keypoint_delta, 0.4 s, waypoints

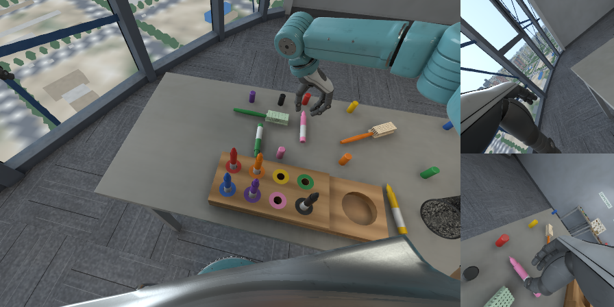R 224 456 422, -10 99 -11, 99 9 -10, 28, tips 15 26 125, 21 68 125, 4 69 126. L -487 306 314, 0 99 14, 1 14 -99, 96, tips 15 12 123, 21 -106 124, 4 -106 125. Base. Head -10 60. Camera 525, 0 86 51, 100 0 0

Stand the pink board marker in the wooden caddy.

R505515506517503498516495489t500500500i500499500m500499500 L500500500 B500500500
